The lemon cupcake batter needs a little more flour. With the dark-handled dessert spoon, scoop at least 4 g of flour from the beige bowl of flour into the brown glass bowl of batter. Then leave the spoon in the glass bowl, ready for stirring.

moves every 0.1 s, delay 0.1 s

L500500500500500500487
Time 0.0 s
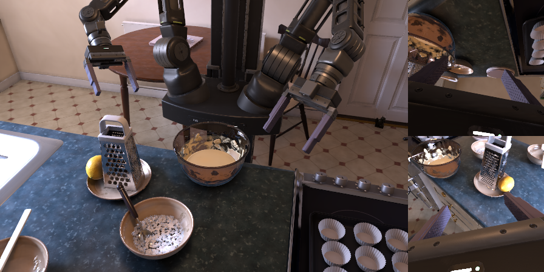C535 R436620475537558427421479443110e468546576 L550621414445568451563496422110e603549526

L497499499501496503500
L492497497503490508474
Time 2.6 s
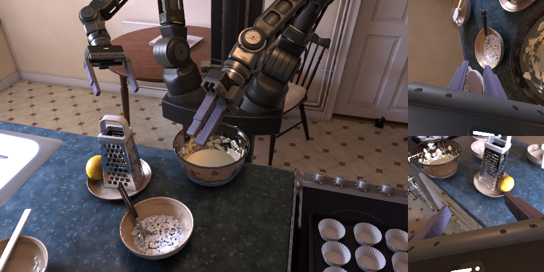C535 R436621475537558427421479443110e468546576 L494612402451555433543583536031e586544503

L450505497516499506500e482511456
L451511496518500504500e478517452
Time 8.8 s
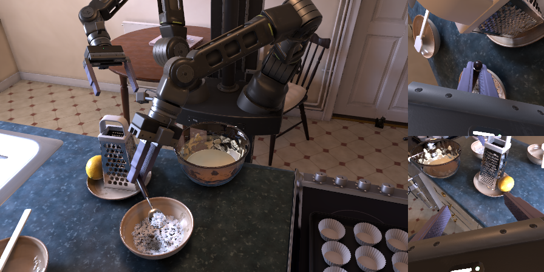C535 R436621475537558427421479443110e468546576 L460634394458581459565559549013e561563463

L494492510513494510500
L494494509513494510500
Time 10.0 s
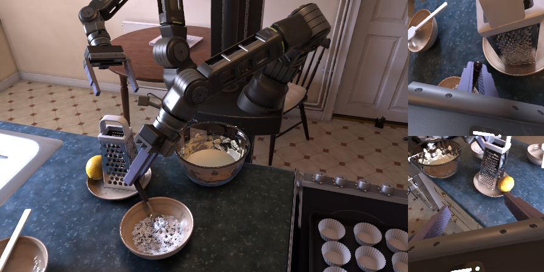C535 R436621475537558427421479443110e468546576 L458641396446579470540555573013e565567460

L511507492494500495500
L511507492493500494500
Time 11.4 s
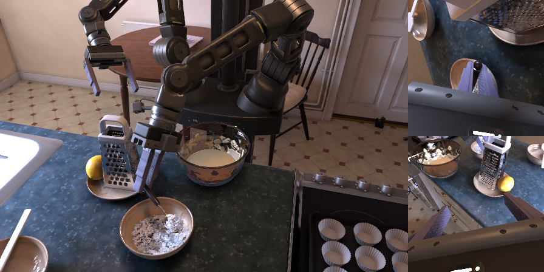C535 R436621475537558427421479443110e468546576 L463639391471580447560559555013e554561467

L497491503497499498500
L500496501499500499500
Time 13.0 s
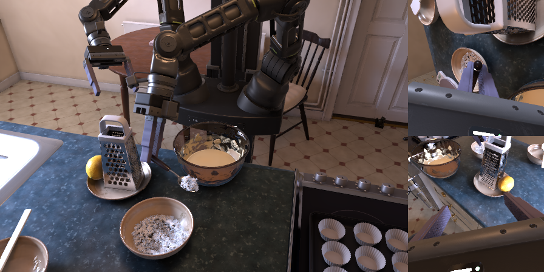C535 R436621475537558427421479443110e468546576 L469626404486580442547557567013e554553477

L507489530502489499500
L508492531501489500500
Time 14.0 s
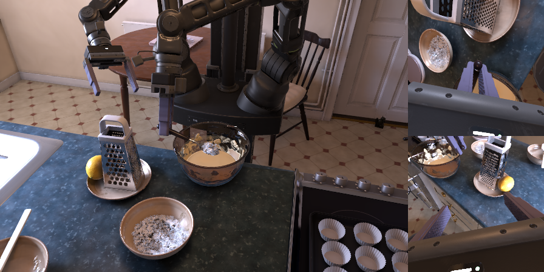C535 R436621475537558427421479443110e468546576 L477626427490591460519541589013e561548484

L506498499515501511500
L507497498515500511500
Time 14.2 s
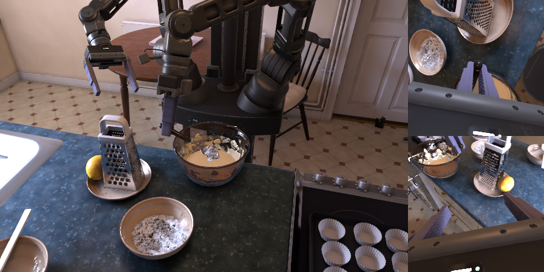C535 R436621475537558427421479443110e468546576 L478626427481594471517532593013e566548483

L507496497515500511500
L507495496515500512500
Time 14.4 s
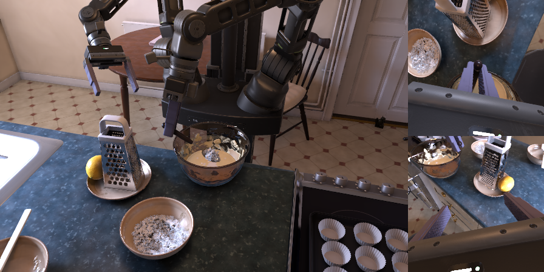C535 R436621475537558427421479443110e468546576 L479625426473595482514523596013e569549482

L507493494514500512500e517508488
L507491493514500511500e519513481
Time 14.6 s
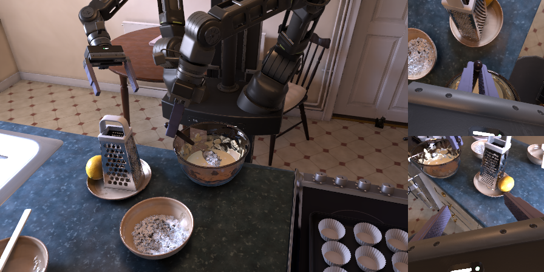C535 R436621475537558427421479443110e468546576 L480624425464593492512513598013e573551479

L508491493515500511500e522521473
L509490492515500511500e525527470
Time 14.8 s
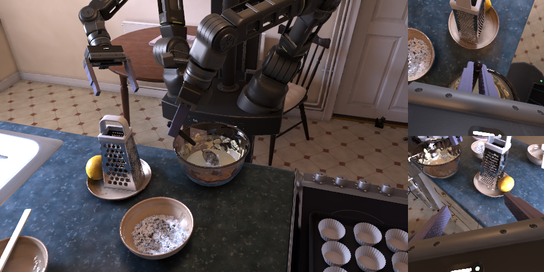C535 R436621475537558427421479443110e468546576 L482622424457590502512503599013e578555474

L510491491514500511500e523529471
L509492492513500510500e519528475
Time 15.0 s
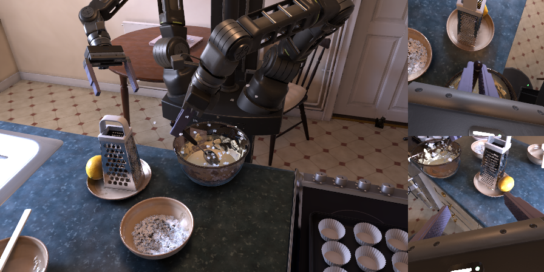C535 R436621475537558427421479443110e468546576 L484620421449585512512493599013e583561467

L505495495508500506500e510518485
hold
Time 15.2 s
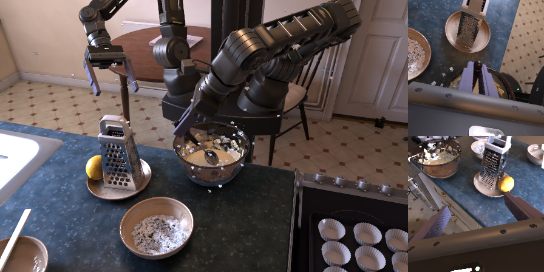C535 R436621474537558427421479443110e468546576 L485619420445582518512487598013e586566464

hold
hold
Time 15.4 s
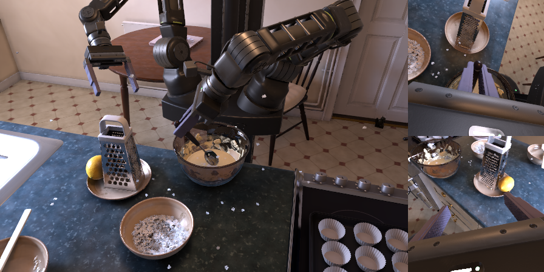C535 R436621475537558427421479443110e468546576 L485619420445582518512487598013e586566464

hold
L501499501
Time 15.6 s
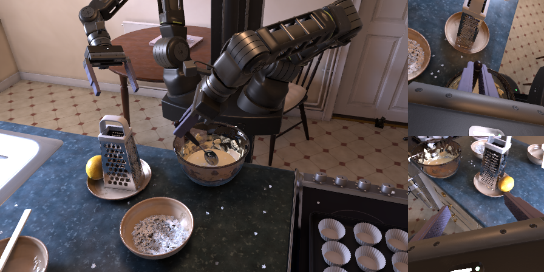C535 R436621475537558427421479443110e468546576 L485619420445582518512487598013e586566464

hold
hold
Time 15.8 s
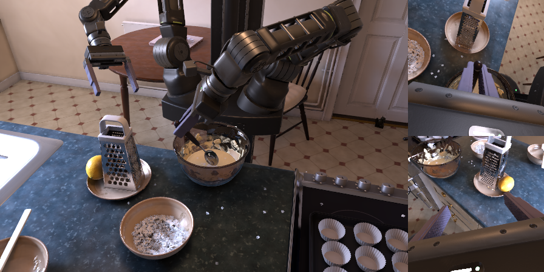C535 R436621475537558427421479443110e468546576 L485619420445582518512487598013e586566464

hold
hold
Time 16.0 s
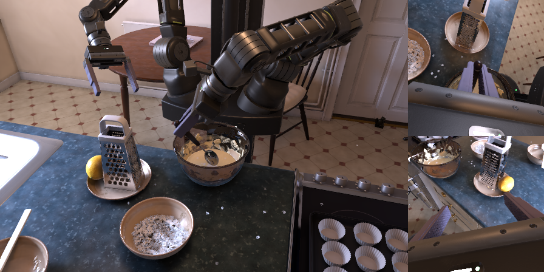C535 R436621475537558427421479443110e468546576 L485619420445582518512487598013e586566464

hold
hold
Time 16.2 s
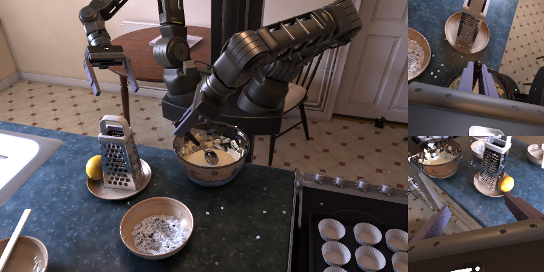C535 R436621475537558427421479443110e468546576 L485619420445582518512487598013e586566464

hold
hold
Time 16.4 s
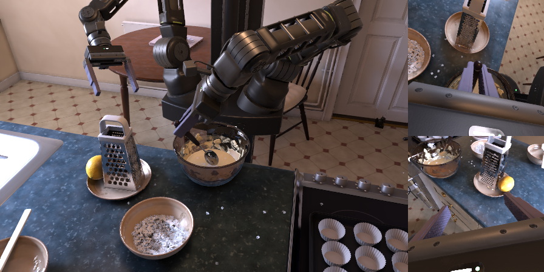C535 R436621475537558427421479443110e468546576 L485619420445582518512487598013e586566464

L498482502496503501500e501501499
L493465502492506502500e499504496
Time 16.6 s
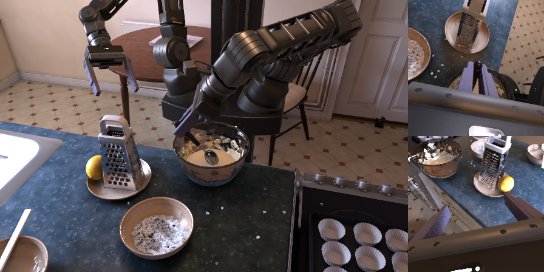C535 R436621474537558427421479443110e468546576 L484616420445582517514489598013e586566464

L484460494489508503500e488506491
L474464484487510504500e474507487
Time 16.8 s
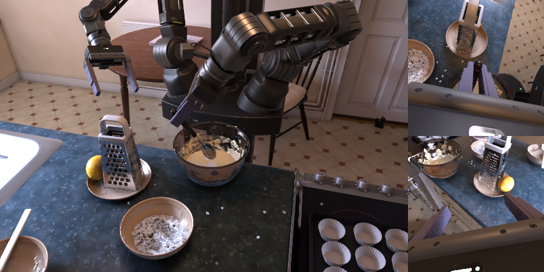C535 R436621475537558427421479443110e468546576 L483609420444582514519495598013e586566463

L467477477487510504500
L464492473486510504500
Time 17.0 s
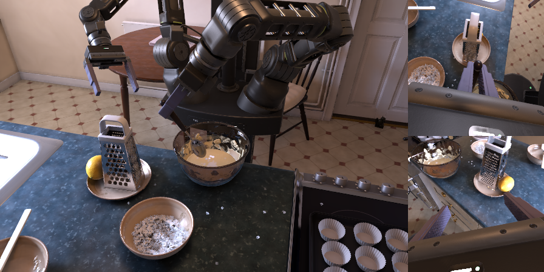C535 R436621475537558427421479443110e468546576 L474601414443581510529508595013e576569458

L465506472486510504500
L468517474487509505500
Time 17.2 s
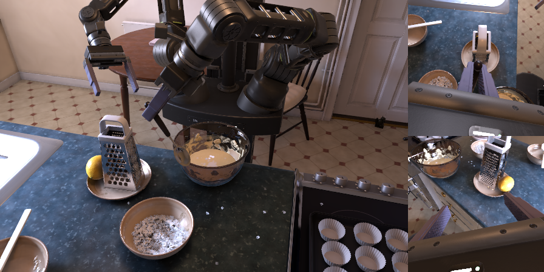C535 R436621474537558427421479443110e468546576 L466602407441581507536518591013e567573455

L473527477487508505500
L479535481487508504500
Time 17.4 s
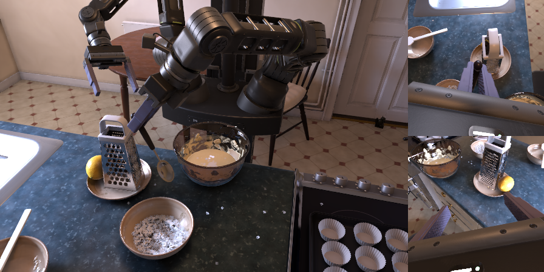C535 R436621474537558427421479443110e468546576 L461606403439579504540526588013e565575453

L486540489489507503500
L492542496492505503500
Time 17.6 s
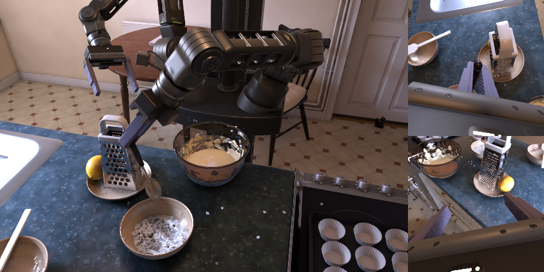C535 R436621475537558427421479443110e468546576 L456617399437578500546536581013e564581450

L496538502495503502500
L498531504
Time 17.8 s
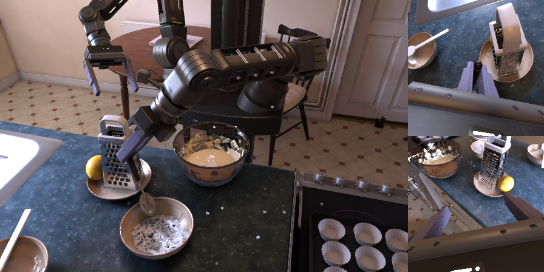C535 R436621475537558427421479443110e468546576 L455626399436577499547540579013e567583449

L499525504497500498500
L500521502495500497500
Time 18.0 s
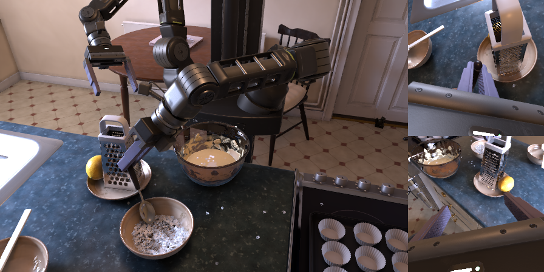C535 R436621475537558427421479443110e468546576 L454632400437578497548541578013e567584448

L502517499491500495500
L504516496488500492500
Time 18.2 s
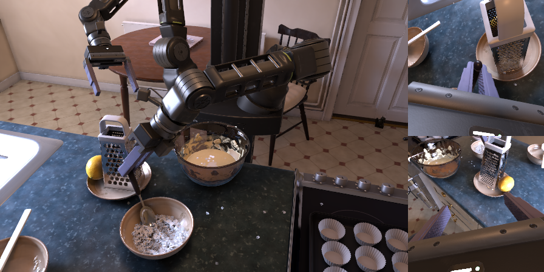C535 R436621475537558427421479443110e468546576 L454635400439579494549543576013e567584448

L506513493489500492500
L507511490490500494500
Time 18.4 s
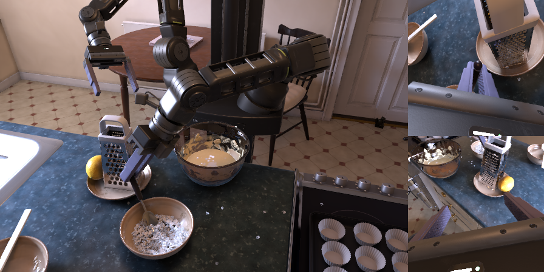C535 R436621475537558427421479443110e468546576 L455638398444582487552547572013e567582450

L507510489492500495500
L507508489493500496500
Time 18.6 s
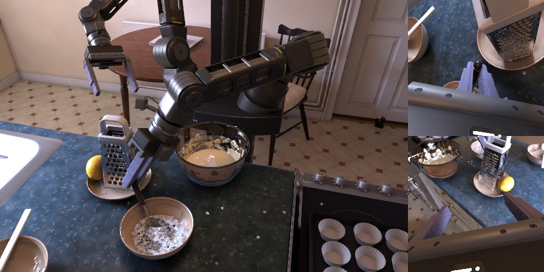C535 R436621474537558427421479443110e468546576 L457642395448583480554550568013e565580450

L508507489493500496500
L508505489494500497500
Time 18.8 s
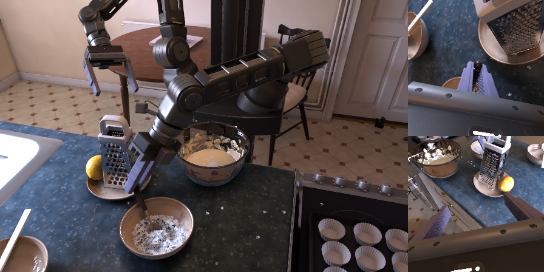C535 R436621475537558427421479443110e468546576 L458644392451584476556552565013e565579451

L507500490495499498500
L507496491496499498500
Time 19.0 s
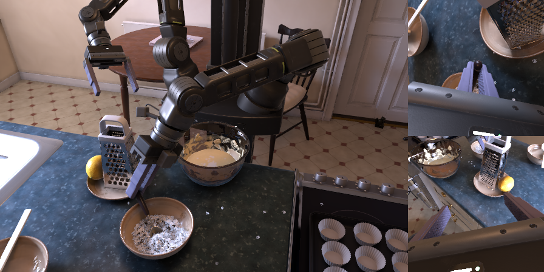C535 R436621475537558427421479443110e468546576 L460644390452583473556553563013e565579451

L506495493496500498500
L505495494495500498500
